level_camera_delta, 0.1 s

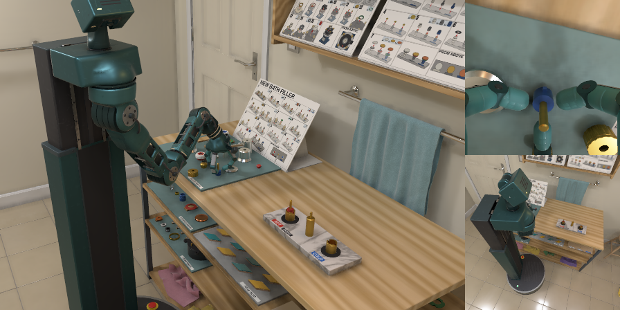R -45 872 1712, 0 100 0, -97 0 -24, 31, tips 0 -24 136, 20 12 137, -21 12 137. Base. Camera 899, 1 42 91, 100 -1 0

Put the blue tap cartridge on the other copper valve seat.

R500504500500500500499t500500500i500500500m500500500
